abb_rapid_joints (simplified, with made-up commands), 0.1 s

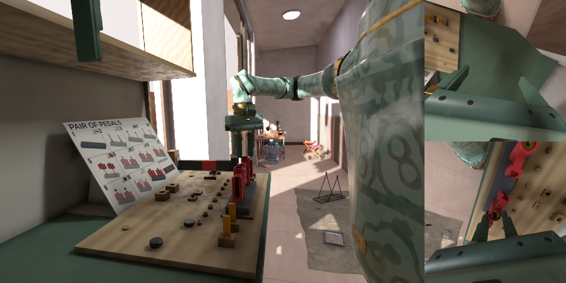R joints 102 76 -90 133 127 -111 149, 372 -314 942, 0 -1 -100, 84 55 0, 28. L joints 136 51 -99 101 163 -131 99, 460 268 1141, 0 0 -100, 0 100 0, 110. Torso joints 267. Base. Camera 299 397 1078, 24 -96 -13, -97 -24 -5
T_ROB_R: MoveAbsJ [102.2,76.0,-90.4,132.9,126.7,-110.8,149.5], v10, fine, tool0;
T_ROB_R: g_MoveTo 28.3;
T_ROB_L: MoveAbsJ [136.3,51.3,-99.4,101.1,163.2,-130.9,98.8], v10, fine, tool0;
T_ROB_L: g_MoveTo 110.0;
Set_torso [266.5];
Set_base [0.0,0.0,0.0];

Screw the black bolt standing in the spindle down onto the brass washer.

T_ROB_R: MoveAbsJ [102.3,76.0,-90.4,132.9,126.9,-110.9,149.4], v10, fine, tool0;
T_ROB_R: g_MoveTo 36.1;
